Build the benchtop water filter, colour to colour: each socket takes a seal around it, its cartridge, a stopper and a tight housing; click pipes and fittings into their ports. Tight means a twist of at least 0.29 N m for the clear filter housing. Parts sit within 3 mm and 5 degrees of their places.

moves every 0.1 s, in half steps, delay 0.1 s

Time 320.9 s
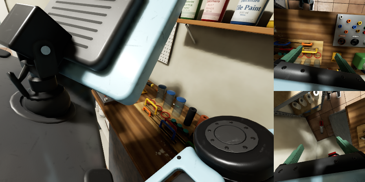C531 R596566234500600499462501592110e541545276 L510581418500600501463499593110e433526418

hold
R500494500 L500494500
R497480499e496480498 L500480500e498480497
R497462499501500497500e492462495 L499462498501500497500e496458493
R499448498e492450491 L499448498e494446490
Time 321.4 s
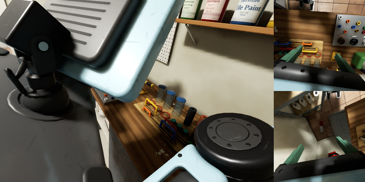C531 R596561234501600500462501592110e541541275 L510576418501600501463500593110e432521417

R499442498e493450485 L497442499e495446489
R499448498502500499500e493452488 L498448501500500500500e496450490
R497456499e491456489 L500456500502500499500e497452492
R498458501e489458490 L500460500e497452492
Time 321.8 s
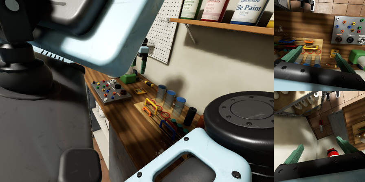C531 R595549234502600500462500592110e539530273 L509564417502600501463499593110e431510415

R500456500e489456486 L497456499e498448489
R499460498e488456484 L497460499e500450488
R502466499e487460482 L500466500e503454486
R504476502498500501500e488468481 L503476501498500501500e507462489
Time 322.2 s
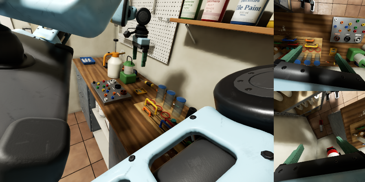C531 R595539234502600500462501592110e536520269 L509554417502600502463499593110e431499412

R507492503499500503500e487478482 L504492502499500503500e511470491
R507506503499500503500 L507506503499500503500
hold
R501508502
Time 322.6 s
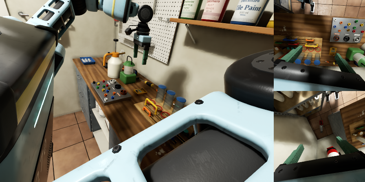C531 R596541234499600499462500592110e535518267 L510555418499600500463499593110e434496411

hold
hold
L485506498
L472518496
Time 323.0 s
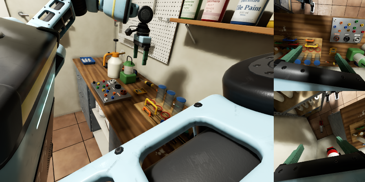C531 R596540234500600499462501592110e535518267 L509555417500600501463499593110e432496412

L447532495
L425544493
R497496499 L409554490
L402558490498500501500
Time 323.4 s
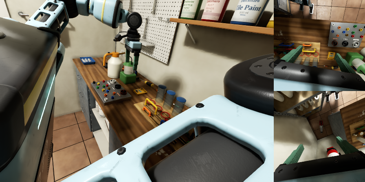C531 R596539234500600500462500592110e535518267 L491566416501600501462499593110e417501417

L402558490
L409556490
L436540492
L462524495
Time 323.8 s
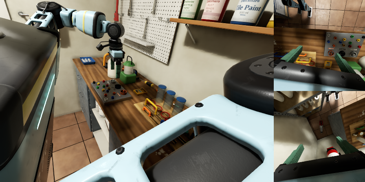C531 R596539234500600499462501592110e535518267 L474577414501600500462500593110e398518422

L475514497
L477514498
L476514499e478570509
L475514497e483606511
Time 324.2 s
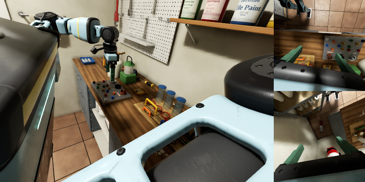C531 R596539234500600500462500592110e535518267 L470580414500600500462500593110e393530424

L477516498500502500500e500640507
L477518498e515660498
L467520497e502626485
L456528497e474574476
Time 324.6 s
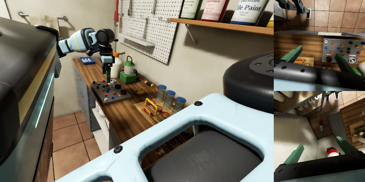C531 R596540234500600499462500592110e535518267 L464584413501600500463500593110e394561423

L451528497e456536475
L453526496500498500500e454522475
L461522498e462520477
L474514500e475512483
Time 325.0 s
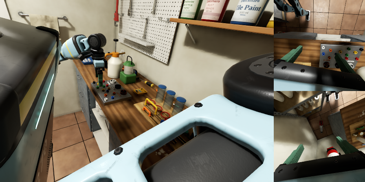C531 R596539234500600500462501592110e535517267 L453590412501600500463500593110e384568417

Le489502493
L497502499
hold
hold
hold
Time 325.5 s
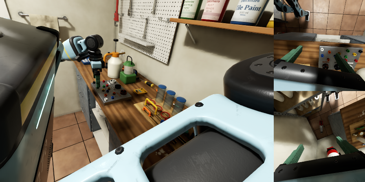C531 R596539234500600499462501592110e535517267 L453591412501600500463500593110e382569416

Re491480501
Re483462503
Re481456500
Re485464498
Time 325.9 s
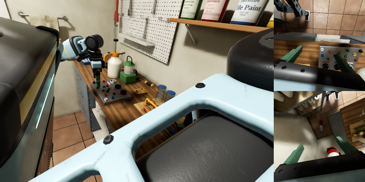C531 R596540234500600500462500592110e532511267 L453591412500600500463500593110e382569416

Re482460494
R501502502e484464493
Re484460489
Re482460486
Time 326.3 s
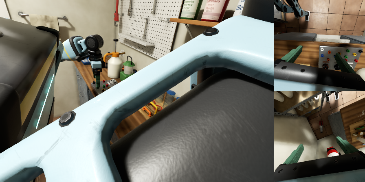C531 R596539234500600499462501592110e528503265 L453591412501600500463500593110e382569416

Re482464486
R500498500e484464482
Re488466477
Re485464476
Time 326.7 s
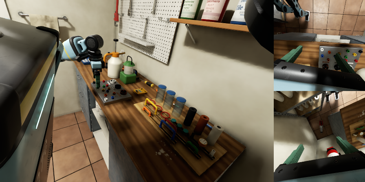C531 R596540234500600499462501592110e525495261 L453591412501600500463500593110e382569416

Re489468474
R498502501e488472472 Le496496500
R497504502500498500500e487476480
R491512501e493492500
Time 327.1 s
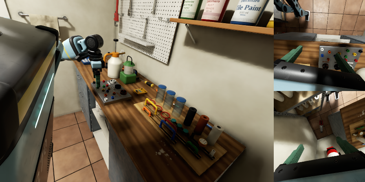C531 R596540234500600499461501592110e522489256 L453591412500600500463500593110e382568416

R476504499500494500500e481490519 L500496500500500500500
R450504498500488500500e461478529 L500500500e504500500
R431500498500484500500e445468532
R421500497500482500500e437464527
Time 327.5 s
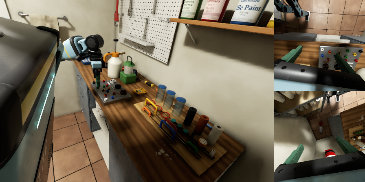C531 R586541234500600499454501589110e514484261 L453591412500600500463500593110e382569416

R431500498500484500500e441462511
R452498499501488502500e457470499
R476502499e478484495
R492502498498498501500
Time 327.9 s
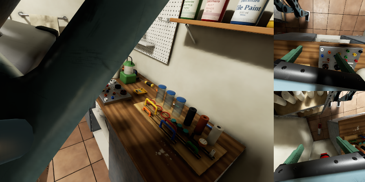C531 R575541233500600500446500584110e504478262 L453591412500600500463500593110e382569416

hold
R500498500500500500500
hold
hold
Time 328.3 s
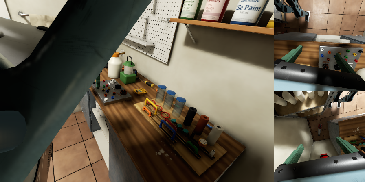C531 R575541233500600499446501584110e504478262 L453591412500600500463500593110e382569416

hold
Re497492488
Re494484475
Re492482472
hold
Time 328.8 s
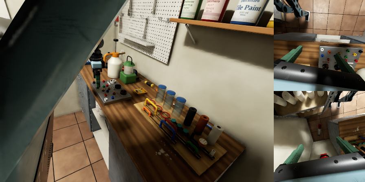C531 R575541233500600499446501584110e503475258 L453591412501600500463500593110e382568416

R501500502 L500500500
hold
hold
hold
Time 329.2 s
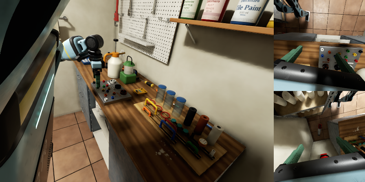C531 R575541233500600499446501584110e503475258 L453591412500600500463500593110e382568416

hold
B500501501
B502504505
B503508510
B505512514
B506515518
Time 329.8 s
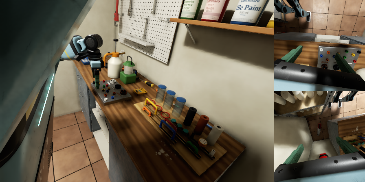C531 R576541240500600499444500583110e503475263 L449590416500600500460500592110e379568418

B507518522
B509521526
B510525529
B511527533
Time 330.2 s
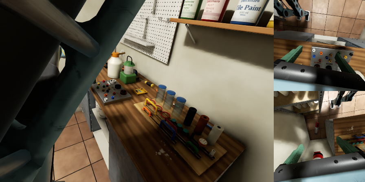C531 R579541258500600500438500579110e505475278 L440590425500600500454500589110e368568423

B511530536
B512532538
B513534541
B513535543
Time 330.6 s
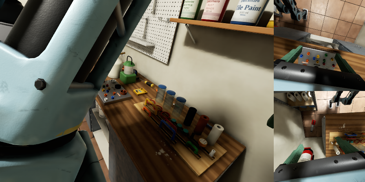C531 R580541289500600499430501571110e504475302 L424591439501600500444500583110e352569429

B514537544
B514538545
B514538546
B514538546
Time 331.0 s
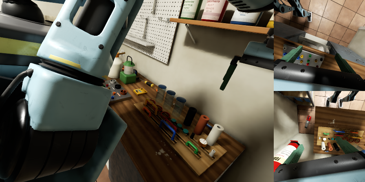C531 R577541327500600499421501561110e500475329 L401591454501600500433500575110e331569434

B515539546
B515538546
B514537545
B513536543
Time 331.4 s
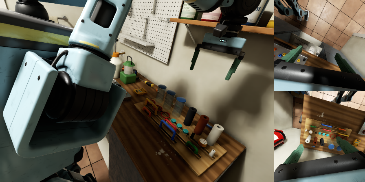C531 R567541370500600499412501547110e492475356 L373591467501600500422500563110e310569435

B513534541
B512532539
B511530536
B511527533
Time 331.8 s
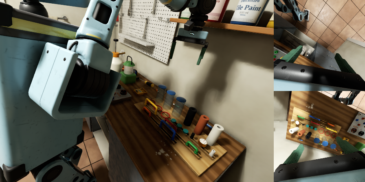C531 R556541397500600499407501538110e482475377 L353591472501600500416500554110e291569434

B510524530
B509522526
B507519522
B506515519
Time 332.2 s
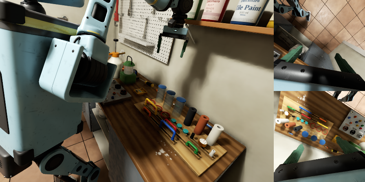C531 R546541418501600499404501529110e474475391 L337591476501600500411500546110e279569433

B505512515
B503509510
B502505505
hold
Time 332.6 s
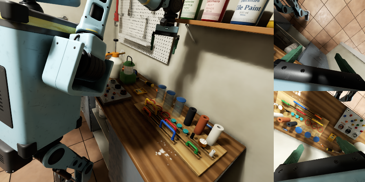C531 R539541428501600499403501525110e470475397 L328591477501600500410500543110e274569431

hold
hold
hold
hold
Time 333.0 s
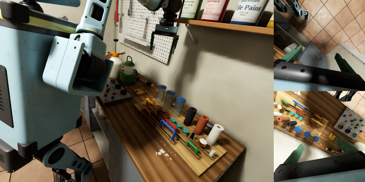C531 R540541428500600500403501525110e470475397 L329591476500600500410500543110e274568432

E499500
E486502
E459505
E429508
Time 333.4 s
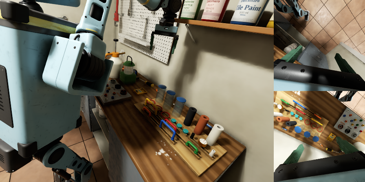C531 R540541428501600500403501525110e470475397 L329591476500600500410500543110e274568432

E413510
E418509
E444506
hold
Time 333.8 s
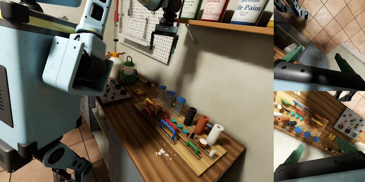C531 R540541428501600500403501525110e470475397 L329591477500600500410500543110e274568432

hold
hold
hold
hold
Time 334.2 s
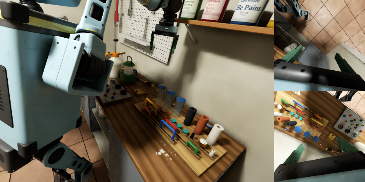C531 R540541428501600500403501525110e470475397 L329591476500600500410500543110e274568432

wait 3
R501500498
R503502495500502500500
R506504492498504500500
R508504490498504500500
R509504487498506500500e503508512
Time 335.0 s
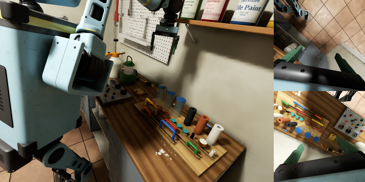C531 R541541426500600499404501527110e471475397 L329591476500600500410500543110e274568432

R511506485498506500500e502510514
R511506485498508500500e505508511
R512506481496508501500e504508509
R515506478496510501500e505510511
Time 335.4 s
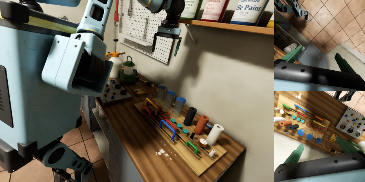C531 R544543422499600496406501534110e472477400 L329591476500600500410500543110e274568432

R516508475496510501500e505512513
R516506473496510499500e508512515
R515506471496512499500e508514516
R517504469496514499500e506516517
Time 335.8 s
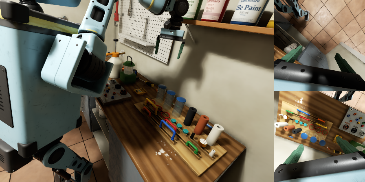C531 R547544416499600494409502542110e473480403 L329591477500600500410500543110e274568432

R518504466496514499500e508516516
R518504466495514497500e509518518
R518500464495516497500e509518518
R517502463493516498500e507522521
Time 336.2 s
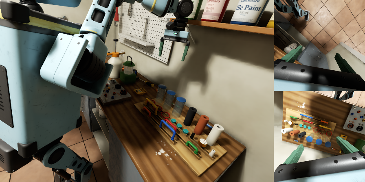C531 R551544408500600490415505552110e475484407 L329591476500600500410500543110e274569432

R517496463495516495500e509522520
R515498463495516495500e506526523
R515490461494516493500e507524521
R515490461494516493500e508528523
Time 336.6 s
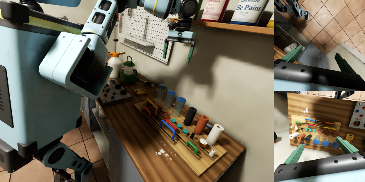C531 R554543401502599486421510561110e477489411 L329591476500600500410500543110e274568432

R515486463496516491500e508528523
R511486464496516491500e508530523
R510480466495516489500e506532523
R509478469493516487500e506536523 Le500500500
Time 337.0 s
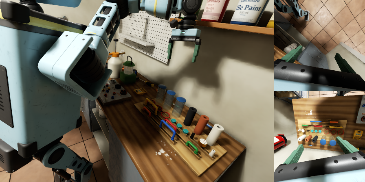C531 R557540392508598482432519571110e478495416 L329591476500600500410500543110e274569432

R507472469495514487500e505534521
R505468472494512485500e505534519
R505474478492512484500e506544525
R502464483493512481500e504542522
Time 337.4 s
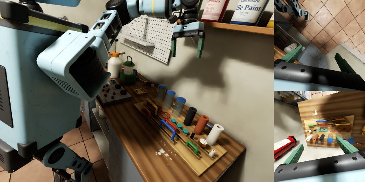C531 R558532386518595476442530576110e479503421 L329591476500600500410500543110e274569432

R499462488493508481500e504544522
R496458493495506481500e501540518
R494462500493506479500e501548520
R489456505492504477500e499548519
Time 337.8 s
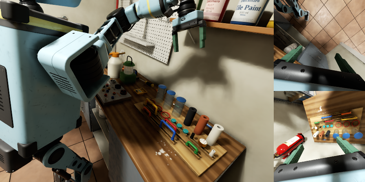C531 R557524385530591471450541577110e480513426 L329591476500600500410500543110e274569432

R487456514492500477500e496548517
R483456521492498475500e496548516
R480456526492496475500e496552516
R475460533490494476500e495556514
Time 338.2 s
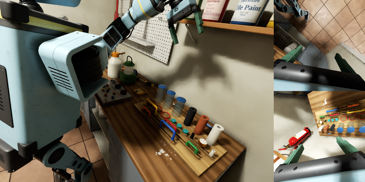C531 R553514390547582467458554573110e479524429 L329591476500600500410500543110e274569432

R473460540489490474500e493556512
R469462547489488474500e490556509
R464470553486486477500e492558508
R461468549483486475500e495556505
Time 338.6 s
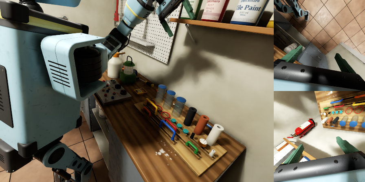C531 R545505402567565465464570562110e477537432 L329591476500600500410500543110e274568432

R463472540479488476500e509558502
R470468518475494475500e528554495
R476464496467502475500e547552488
R479460483461508475500e565550479
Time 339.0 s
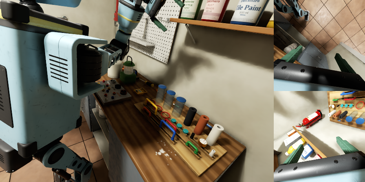C531 R538498404578542454478587543110e482549431 L329591476500600500410500543110e274569432

R477462481455514476500e573552471
R470466489451516477500e575552464
R465474501447518478500e574552458
R462482512440522482500e574552450
